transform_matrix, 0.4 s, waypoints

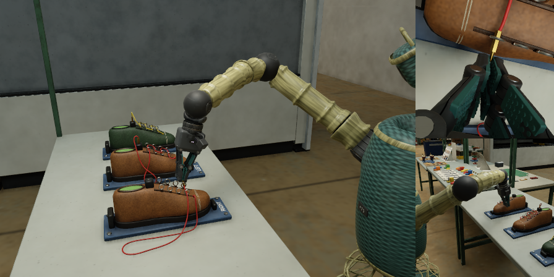R 791 -44 929, 25 14 -96, 94 21 27, 2. Camera 767 969 1426, -6 -94 -35, -100 7 -1
matrix: -0.238 0.939 0.250 0.791 0.968 0.208 0.139 -0.044 0.079 0.275 -0.958 0.929; gripper: 0.002

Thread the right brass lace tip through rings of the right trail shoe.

matrix: -0.079 0.974 0.210 0.780 0.995 0.063 0.079 -0.097 0.064 0.215 -0.974 0.927; gripper: 0.000
